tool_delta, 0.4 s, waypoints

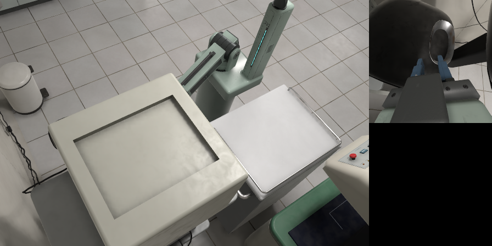R -218 1782 803, -61 65 -45, -73 -25 63, 37. Camera 2341, 9 85 51, 99 -10 0

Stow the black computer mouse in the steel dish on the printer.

R507503572500500499500
